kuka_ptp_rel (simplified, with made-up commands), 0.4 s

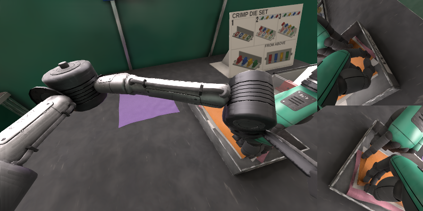R joints 98 71 -71 113 112 -93 -72, 447 -257 39, 11 -23 -97, -41 88 -25, 1, tips 15 48 124, 24 62 125, 6 65 125, -10 41 62, -21 40 56. L joints 107 12 -85 114 72 -72 39, 372 -151 24, -5 12 -99, -42 90 13, 0, tips 32 -78 95, 29 -112 121, 6 -40 64, -10 -38 59, -22 -38 55. Torso joints 111. Base. Head 12 28. Camera 226 19 338, 67 18 -72, 20 -98 -7

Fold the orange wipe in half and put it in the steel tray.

R: GRIP(0.0)
L: PTP_REL {A1 -0.09, A2 1.64, A3 0.21, A4 2.28, A5 -0.06, A6 -0.34, A7 0.59}
L: SET_index({index_x 0.7, index_y 1.2, index_z 0.9})
